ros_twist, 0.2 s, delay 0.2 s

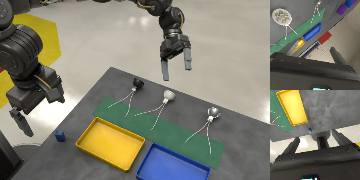R 456 35 242, 0 0 -100, 0 -100 0, 110. L 674 429 160, 45 -77 -45, 61 -10 78, 110. Camera 837 -205 751, -31 61 -73, 89 46 1

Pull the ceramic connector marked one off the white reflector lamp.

right_twist: {linear: {x: 0.000, y: 0.000, z: 0.000}, angular: {x: 0.00, y: 0.00, z: 0.00}}
right_gripper: {position: 0.110}
left_twist: {linear: {x: -0.039, y: 0.013, z: -0.107}, angular: {x: 0.33, y: 0.74, z: 0.02}}
left_gripper: {position: 0.110}
